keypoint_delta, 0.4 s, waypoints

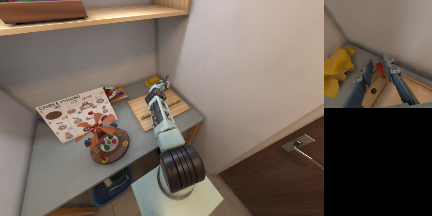R 52 694 987, 18 50 84, 98 2 -22, 29. Base. Camera 789, 0 74 67, 100 0 0

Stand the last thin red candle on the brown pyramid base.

R501516500504500499495500501
